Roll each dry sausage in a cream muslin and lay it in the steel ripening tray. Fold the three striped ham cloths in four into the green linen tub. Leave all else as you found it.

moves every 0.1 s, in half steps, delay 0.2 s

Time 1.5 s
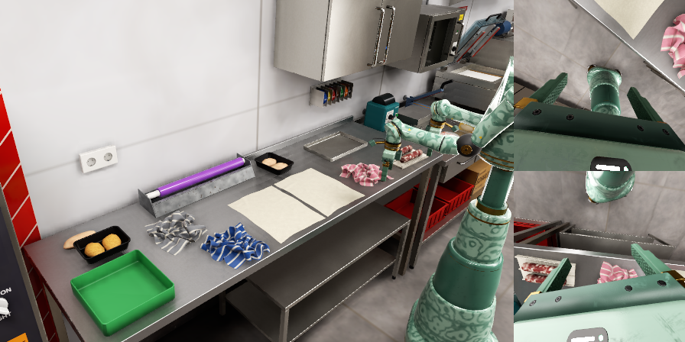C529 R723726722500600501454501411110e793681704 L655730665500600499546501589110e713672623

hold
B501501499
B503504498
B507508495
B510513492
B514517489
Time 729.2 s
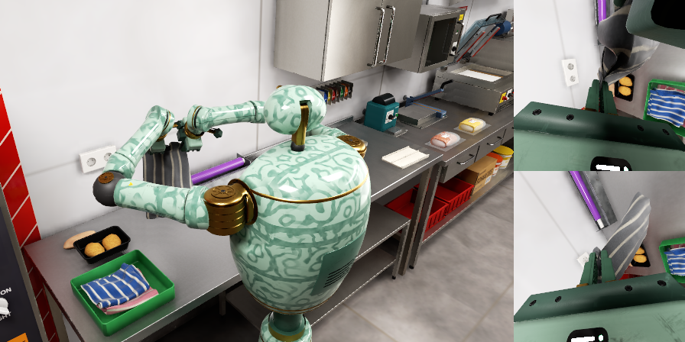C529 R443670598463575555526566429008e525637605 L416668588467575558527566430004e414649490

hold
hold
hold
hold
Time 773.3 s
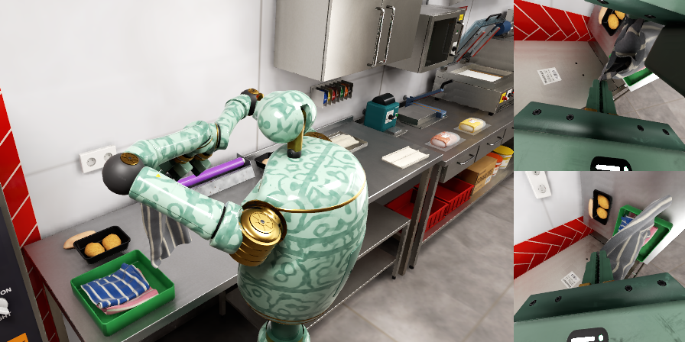C529 R440671550431570516565570472004e502629609 L429662525430570512565570471002e436617454

R465506501500506498500 L458502504500508498500
R463506500500508498500 L458502504500508498500
R461506502500508498500 L456500505502508500500
R459506500502508498500 L452500506502508500500e494510478
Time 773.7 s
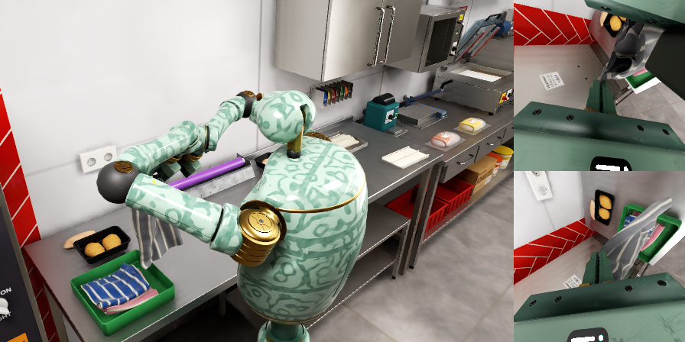C529 R432672550432571519564570468004e499630606 L421663526431571515564569468002e434620450

R457506501502508500500 L448502505500510498500e496506479
R455508501500508500500 L448502505500510498500e496510481
R454508503500508498500 L447502507502510500500
R454508503500508498500 L447502507502510500500
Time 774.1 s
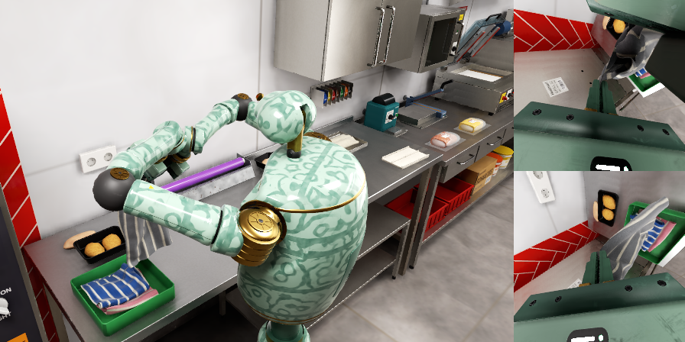C529 R424673550433571523562570465004e495631602 L411663527432571519563569464002e433622446

R453508502500508498500 L445502507500508498500
R453508500498508498500 L448504505500508498500
R454508503498508498500 L447502507500508498500
R456508503498506498500 L448504505498508498500
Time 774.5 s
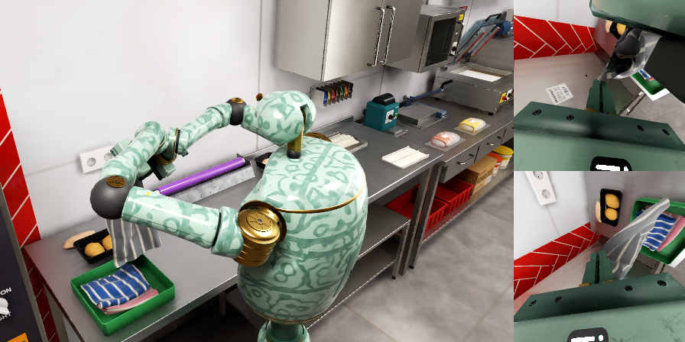C529 R415674551435571526561569461004e490634596 L401663529434571523561569461002e432626444

R456510503498506498500 L450504506498508498500
R456510503498506498500 L451506508500508498500
R458508504498506498500 L454506507500508498500
R461508502498506498500 L454504507500508498500
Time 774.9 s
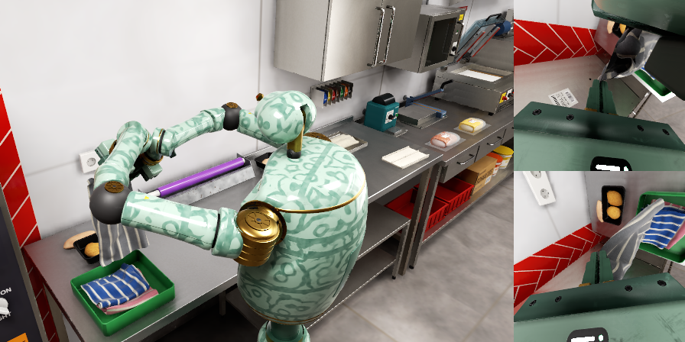C529 R404675551438573528559568456004e486636591 L389664530436573525560567457002e431630444

R465508503500506498500 L458504505500508498500
R467508503500506498500 L462504506500506498500
R469508504498504498500 L466504505500506498500
R473506502498504498500 L471504504
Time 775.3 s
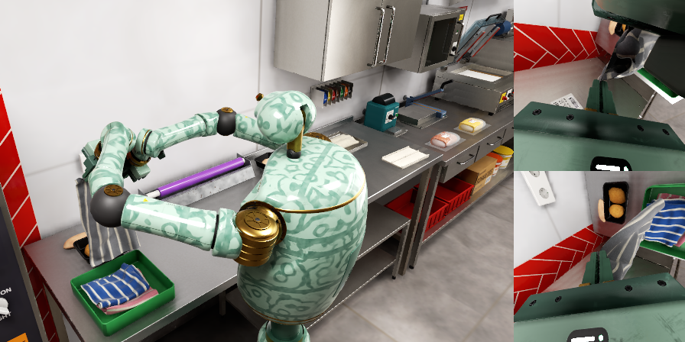C529 R396676552440574531558567453004e483638584 L380665532439574528558566453002e430633446

R485504503 L481502502500504500500
L494500501500502500500
hold
hold
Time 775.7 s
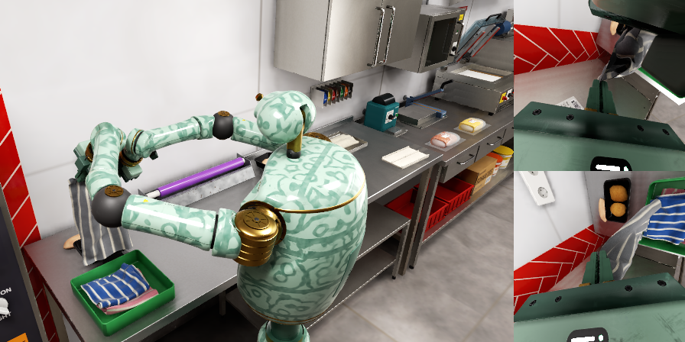C529 R391677552441575531557566451004e480640579 L375666533440574529558566452002e430634448

hold
hold
hold
hold
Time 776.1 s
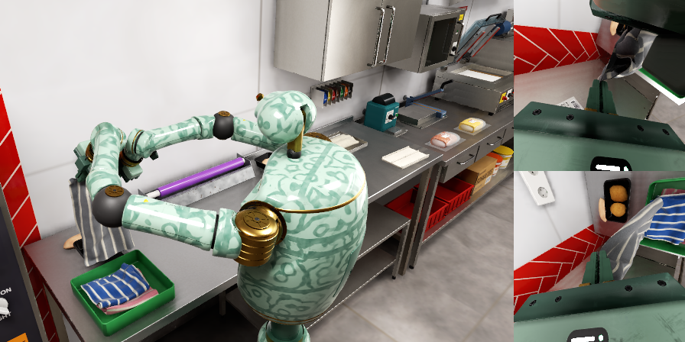C529 R391677553441575531558566451004e480640579 L375666533440575529558566451002e430635448

hold
hold
hold
hold
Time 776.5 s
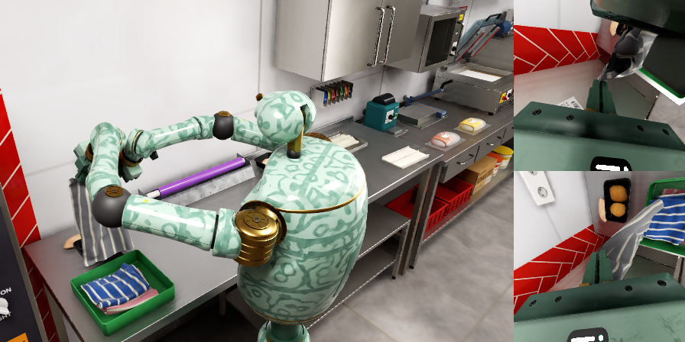C529 R391677553441575531558566452004e480640579 L375666533440575530558566451002e430635448

hold
hold
hold
hold
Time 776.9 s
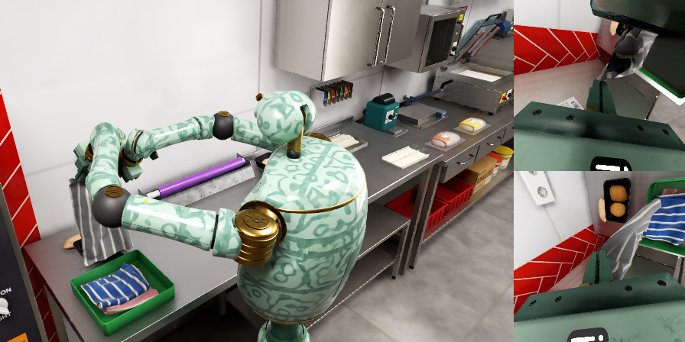C529 R391677552441575531558566452004e480640580 L375666533440575530558566451002e430635448

hold
hold
hold
hold
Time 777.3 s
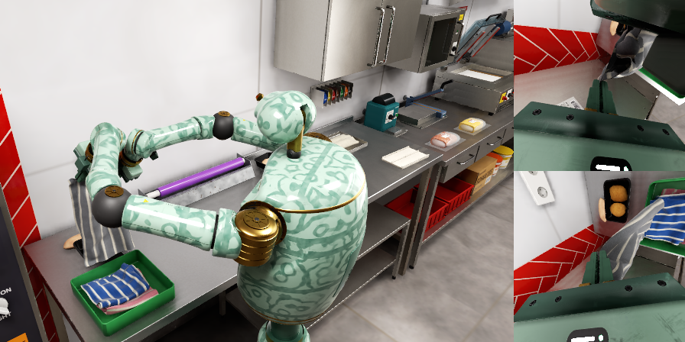C529 R391677552441575531558566452004e480640580 L375666533440575530558566451002e430635448

hold
hold
hold
R505500497500498500500 L505498495500498500500
R508500493498494500500 L511498488502496498500
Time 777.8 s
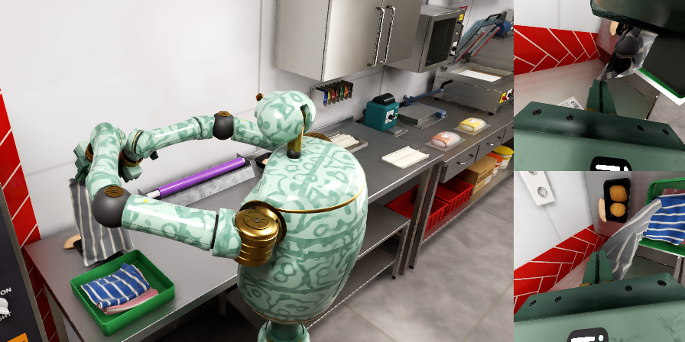C529 R391677553441575531558566452004e480640580 L375666533440575530558566451002e430635448

R510500490498492500500 L513496484502496498500
R513500488498490500500 L516496483503494496500
R513502488498490500500 L516498481501494496500
R510502490498490500500 L516498481501494496500
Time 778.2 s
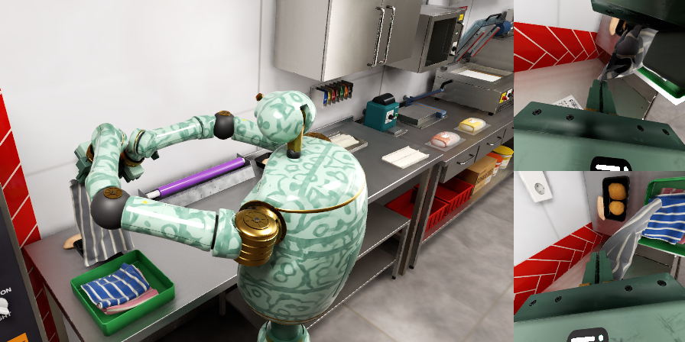C529 R392677551440575528559565453004e481640581 L376666531440575529559566453002e430635446

R510502492498492498500 L514496482500494498500
R508500491498494498500 L513496484502496498500
R505500495498496500500
R504500499
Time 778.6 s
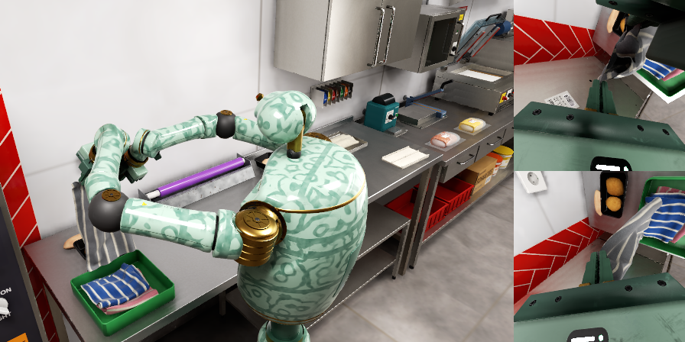C529 R394678549438575523563565457004e482641584 L379666528441576527563565456002e430634443

L500498498500498500500
hold
hold
hold
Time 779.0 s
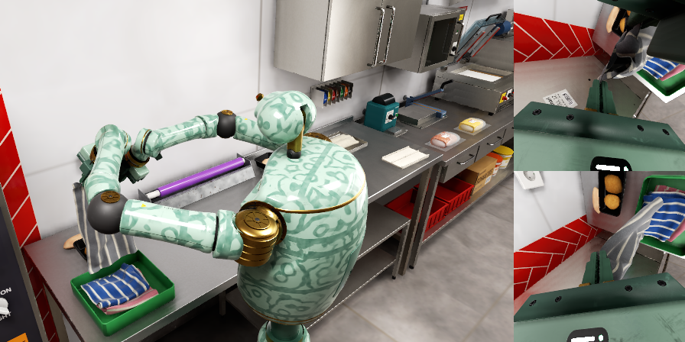C529 R395678548437575521563565457004e483641585 L380666527441576528563565457002e430634441

hold
hold
R500504502 L500500498
R500516502e496528497 L500512498e498518502
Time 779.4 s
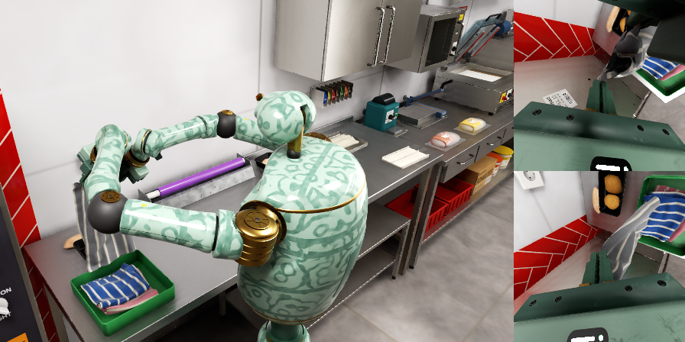C529 R395678548437575521563565457004e483641585 L380666527441576527563565457002e430634441

R502532500e496556499 L500530498e496544501
R502550500e494574499 L500546500e495564503
R500554502e494576499 L500552500e493570503
R500554502e494574499 L500550500500500500500e494568501
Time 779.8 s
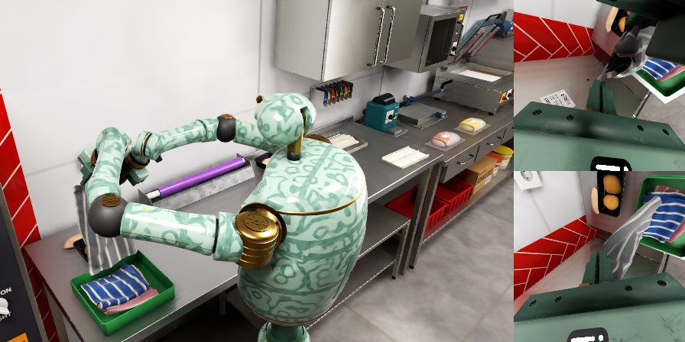C529 R395681548437575521563564457004e482646585 L380670527441576527563565457002e429638442

R502544502e494570499 L500542498e494562501
R502528500e495556497 L503526496e495548503
Re496536497 Le496528501
hold
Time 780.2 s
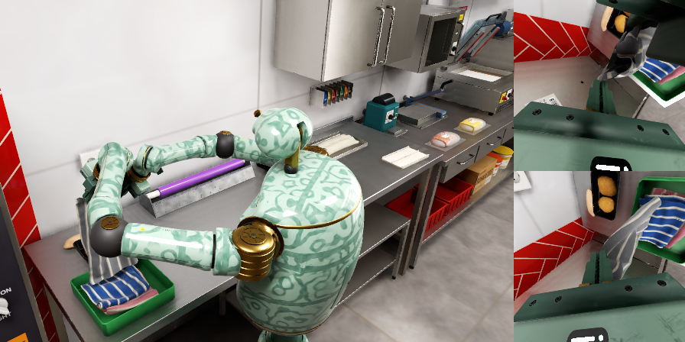C529 R394691548438575520564564457004e481661585 L380680527441576527564564457002e428652442

hold
hold
hold
hold
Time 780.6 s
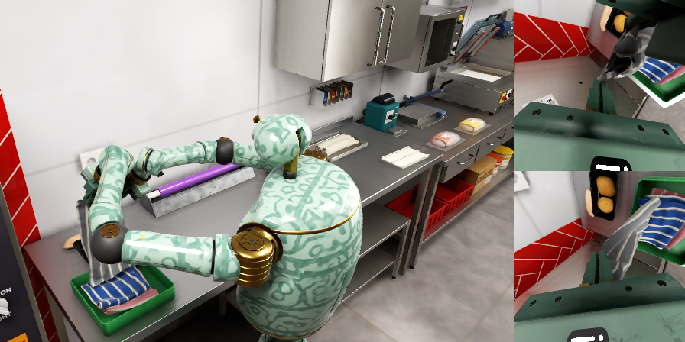C529 R395693548437575521563564457004e481666585 L380682527441576527563565457002e428656442

hold
hold
hold
hold
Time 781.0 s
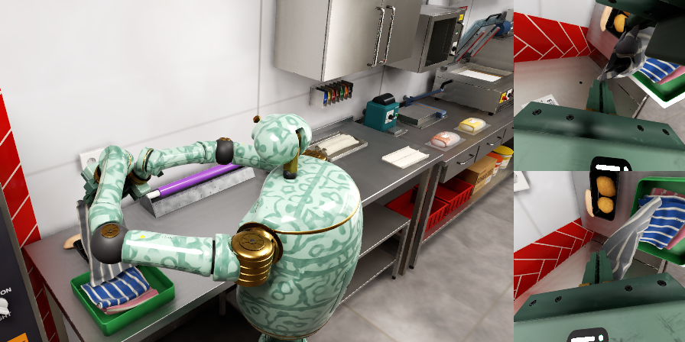C529 R395693548437575521563565457004e481666585 L380682527441576527563565457002e428656442

hold
hold
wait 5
R496504507500500498500 L495502505500500498500
R493510513501502496500 L490508510498502498500
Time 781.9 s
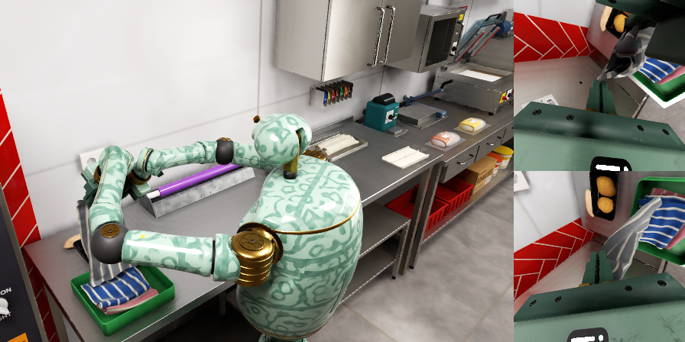C529 R395693548437575521563565457004e481666585 L380682527441576527563565457002e428656442

R493514515 L490512510499502496500
R496516507499502496500 L495512505
R502520500499502496500 L500514498498502498500
R510522492499504496500 L506518491498504498500
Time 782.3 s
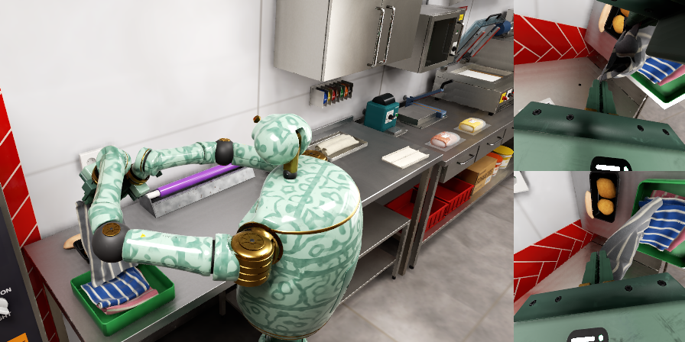C529 R393695550439576521564564457004e481667585 L378684529443578527564563456002e428656444

R513520486499504496500 L509518486499504496500
R515516485499504496500 L512514484499502496500
R518512483499504496500 L516508483496504497500
R520510482499506496500 L519508479496504497500
